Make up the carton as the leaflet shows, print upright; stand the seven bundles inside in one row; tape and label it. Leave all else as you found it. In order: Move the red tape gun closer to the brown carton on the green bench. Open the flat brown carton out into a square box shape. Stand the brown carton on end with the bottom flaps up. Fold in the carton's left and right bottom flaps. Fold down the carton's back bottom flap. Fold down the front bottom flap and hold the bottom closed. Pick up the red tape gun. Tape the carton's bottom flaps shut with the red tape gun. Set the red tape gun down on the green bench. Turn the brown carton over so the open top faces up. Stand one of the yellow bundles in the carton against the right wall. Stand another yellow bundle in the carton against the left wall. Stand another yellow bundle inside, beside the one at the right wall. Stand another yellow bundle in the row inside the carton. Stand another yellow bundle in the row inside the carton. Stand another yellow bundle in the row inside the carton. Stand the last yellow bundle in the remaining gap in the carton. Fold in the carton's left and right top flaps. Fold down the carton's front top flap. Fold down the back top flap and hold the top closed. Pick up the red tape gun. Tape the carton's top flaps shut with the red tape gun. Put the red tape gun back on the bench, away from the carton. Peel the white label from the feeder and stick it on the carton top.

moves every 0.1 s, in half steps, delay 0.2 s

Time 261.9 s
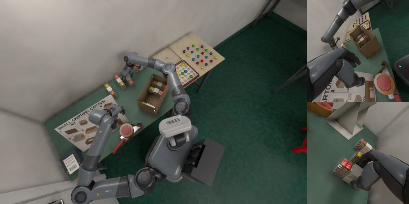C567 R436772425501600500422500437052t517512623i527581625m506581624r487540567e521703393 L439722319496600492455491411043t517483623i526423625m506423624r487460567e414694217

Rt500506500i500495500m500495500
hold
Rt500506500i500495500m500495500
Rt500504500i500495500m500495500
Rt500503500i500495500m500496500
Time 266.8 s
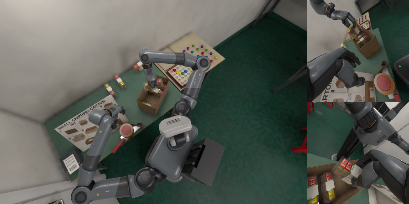C567 R494722382499600501530501405032t517522623i526570625m506571624r486543556e567678385 L440722319496600492455491411043t517483623i526423625m506423624r487460567e414694217

hold
hold
R501498496
hold
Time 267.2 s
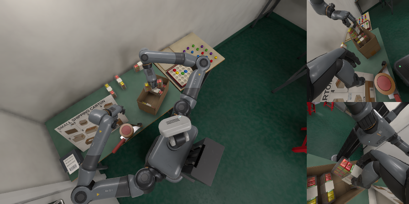C567 R494722382500600500531500405032t517522623i526570625m506570624r486543556e567678386 L439722319496600492455491411043t517483623i526423625m506423624r487460567e414694217

hold
hold
R496528494499502497500
R493558489497506497500
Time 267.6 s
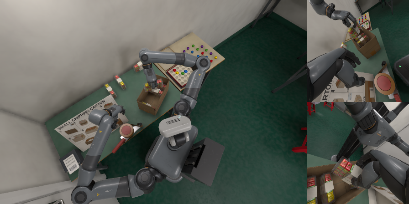C567 R494722381500600500531500405032t517522623i526570625m506570624r486543556e567678386 L439722319496600492455491411043t517483623i526423625m506423624r487460567e414694217

R494574492
R497580497
R501580498500502500500
R503572499499506502500
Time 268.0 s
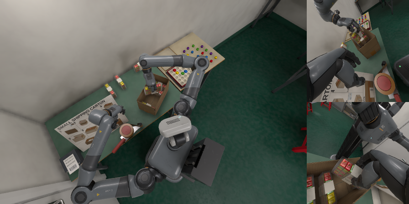C567 R492735380502600498528498404032t517522623i526570625m506570624r486543556e566679386 L439722319496600492455491411043t517483623i526423625m506423624r487460567e414694217

R502544501501526503500
R500514500502548501500
R501500498500558500500
R503498499500558500500
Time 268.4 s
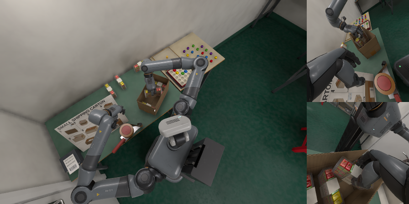C567 R492749380501600498514498401032t517522623i526570625m506570624r486543556e566681387 L439722319496600492455491411043t517483623i526423625m506423624r487460567e414694217

R502498501500558500500
R500502500499556502500
R500522500499540502500e527496481
R502546501500522500500
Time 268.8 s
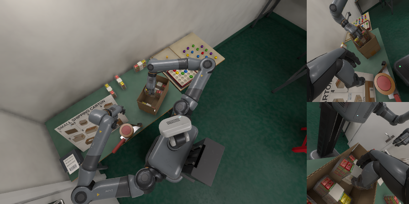C567 R493749380500600498471498404032t517522623i526570625m506570624r486543556e575677381 L439722319496600492455491411043t517483623i526423625m506423624r487460567e414694217

R501562503500508500500
R504566506
R509544518503500499500
R514518528504500499500
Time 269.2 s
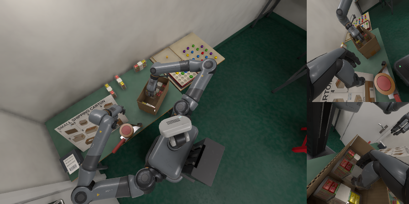C567 R493760381500600498456498410032t517522623i526570625m506570624r486543556e577677380 L439722319496600492455491411043t517483623i526423625m506423624r487460567e414694217

R517504533504500499500
R517500533507500498500
R514500530508500496500
R510500522510500495500
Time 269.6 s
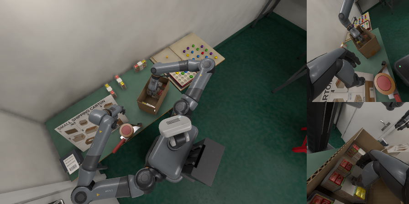C567 R496764387500600500456500410032t517522623i526570625m506571624r486543556e576678381 L439722319496600492455491411043t517483623i526423625m506423624r487460567e414694217

R497504491520500490500
R486508466530500486500
R483514463526500490500
R489522475517500493500t503519496
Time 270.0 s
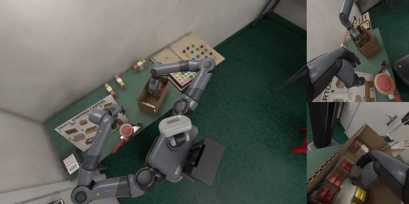C567 R497765390505599509456510411032t517522623i526570625m506570624r486543556e576678381 L439722319496600492455491411043t517483623i526423625m506423624r487460567e414694217

R495524490
R499520497503498499500
R500512500
R503504499500500500500
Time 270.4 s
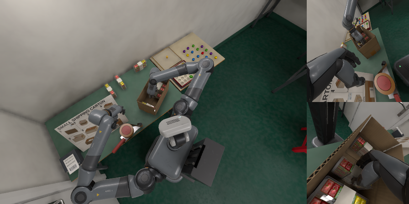C567 R495770385511597523458525413032t517522624i526570625m506571624r486543556e574679382 L439722319496600492455491411043t517483623i526423625m506423624r487460567e414694217

R503504499
hold
Rt501514497i499493499m500495499
Rt500505500i500498500m500498500
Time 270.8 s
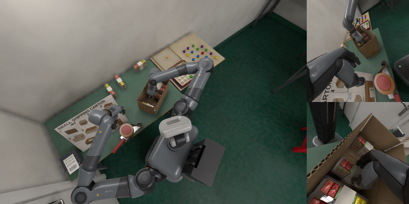C567 R495771385511597523458526413032t518522624i526570625m506570624r486543556e574679382 L439722319496600492455491411043t517483623i526423625m506423624r487460567e414694217

Rt500499500i500501500m500501500
Rt500499500i500501500m500501500
Rt500499500i500502500m500502500
Rt500499500i500503500m500503500
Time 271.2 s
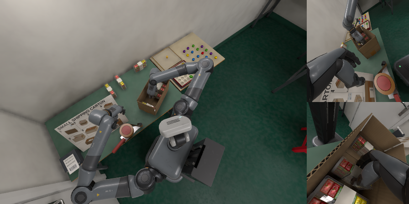C567 R495771385511597523458526413035t517520624i526571625m506571624r486543556e574679382 L439722319496600492455491411043t517483623i526423625m506423624r487460567e414694217

Rt500496500i500505500m500505500r500499502
Rr500499505
Rr500499505
R500500500r500499505
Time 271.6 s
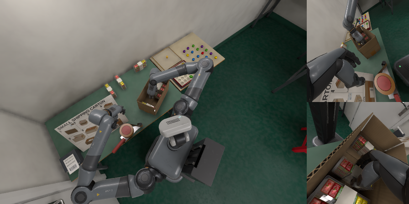C567 R495771385511597523458526413042t517517624i526575625m506575624r486543557e574679383 L439722319496600492455491411043t517483623i526423625m506423624r487460567e414694217

Ri500501500r500499505
Rt500501499r500499504
R500498500r500499504
R499488497t500502499
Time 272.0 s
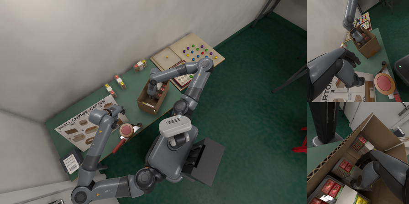C567 R495772385511597523458526413045t517515624i526577625m506577624r487541564e574679383 L439722319496600492455491411043t517483623i526423625m506423624r487460567e414694217

R498474493
R495456490
R494440487497500501500t500501500
R495422490490500505500t500500501
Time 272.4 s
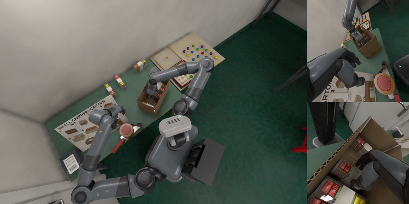C567 R494768384511597523458526413044t517516623i526577625m506577624r487540567e574678382 L439722319496600492455491411043t517483623i526423625m506423624r487460567e414694217

R498408493483500507500
R497402497480500508500
R489406501480502508500
R464432514486506506500
